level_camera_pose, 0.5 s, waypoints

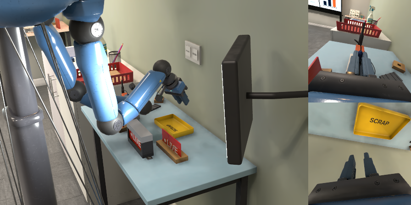R 97 649 1569, 40 82 41, -77 5 64, 25. L -170 719 1822, -40 13 91, 92 0 40, 11. Base. Camera 824, -2 38 92, 100 5 0
R524662642540582541423505564025 L457680705460513591592500540011 B500500500

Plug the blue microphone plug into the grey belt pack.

L459676701460513591592500540026
